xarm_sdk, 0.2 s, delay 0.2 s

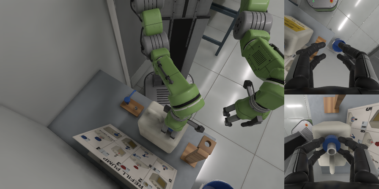R 504 -98 981, 0 0 -100, 82 -57 0, 33, tips 19 -24 146, 18 24 146, -18 24 146, -18 -24 146. L 500 123 1029, 0 0 -100, 4 100 0, 32, tips 18 24 147, 18 -24 147, -18 -24 147, -18 24 147. Base. Camera 689 -198 1657, -43 -3 -90, 1 100 -4
right.set_servo_cartesian([504.5, -98.3, 981.3, -179.9, 0.1, 55.0])
right.set_gripper_position(220)
right.move_thumb(19.0, -24.4, 145.7)
right.move_index(18.4, 24.2, 146.1)
right.move_middle(-18.4, 23.5, 146.4)
right.move_ring(-18.4, -24.3, 145.9)
left.set_servo_cartesian([499.9, 123.1, 1029.3, 180.0, 0.2, 177.6])
left.set_gripper_position(214)
left.move_thumb(18.4, 24.1, 146.8)
left.move_index(18.4, -23.8, 146.7)
left.move_middle(-18.4, -23.8, 146.6)
left.move_ring(-18.4, 23.8, 146.7)
base.move(0.0, 0.0, 0.0)

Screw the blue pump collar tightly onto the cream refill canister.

right.set_servo_cartesian([504.2, -98.4, 984.0, -180.0, 0.1, 87.7])
right.set_gripper_position(270)
right.move_thumb(19.0, -29.2, 145.7)
right.move_index(18.4, 28.3, 146.4)
right.move_middle(-18.4, 28.6, 146.5)
right.move_ring(-18.4, -29.3, 145.9)
left.set_servo_cartesian([499.0, 122.9, 1029.9, 179.9, 0.3, 177.6])
left.set_gripper_position(216)
left.move_index(18.4, -23.8, 147.2)
left.move_middle(-18.4, -24.1, 146.7)
left.move_ring(-18.4, 24.1, 146.8)
